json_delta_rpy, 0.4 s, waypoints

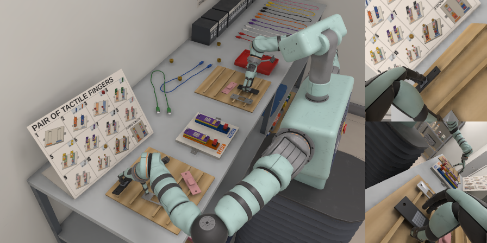R 373 -362 882, 0 2 -100, -1 100 2, 41, tips 13 13 105, 17 66 105, 3 67 106. L 503 388 882, -6 0 -100, -100 1 6, 81, tips 12 11 103, 18 -89 104, 4 -89 105. Base. Camera 15 927 1847, 36 -64 -68, -87 -50 1

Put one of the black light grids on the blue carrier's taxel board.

{"right": {"position": {"x": -0.3, "y": -0.5, "z": -7.0}, "rotation": {"roll": 0.0, "pitch": 0.0, "yaw": -0.1}, "thumb": {"thumb_x": -0.1, "thumb_y": 0.1, "thumb_z": 0.0}, "index": {"index_x": 0.0, "index_y": 0.6, "index_z": 0.0}, "middle": {"middle_x": 0.0, "middle_y": 0.6, "middle_z": -0.1}}, "left": {"position": {"x": -3.0, "y": -0.6, "z": -1.5}, "rotation": {"roll": 0.0, "pitch": -0.1, "yaw": 0.0}, "thumb": {"thumb_x": 0.0, "thumb_y": 0.2, "thumb_z": -0.1}, "index": {"index_x": 0.0, "index_y": -0.3, "index_z": -0.1}, "middle": {"middle_x": 0.0, "middle_y": -0.2, "middle_z": 0.0}}, "base": {"forward": 0.1, "left": 0.4, "turn_left": 0.0}}
